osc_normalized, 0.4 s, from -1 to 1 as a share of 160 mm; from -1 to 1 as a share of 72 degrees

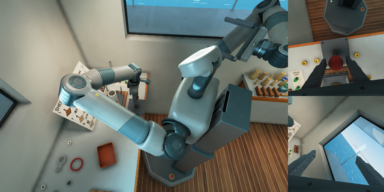R 56 -267 1406, 95 -30 -8, -17 -72 67, 128. L 389 -32 966, 0 0 -100, -37 93 0, 62. Base. Camera 86 430 1783, 26 -50 -82, -89 -45 0

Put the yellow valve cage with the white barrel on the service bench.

[0.000, 0.000, 0.000, 0.000, 0.000, 0.000, -1.00, 0.128, 0.032, 0.390, 0.000, 0.000, 0.000, 0.03, 0.000, 0.000, 0.000]
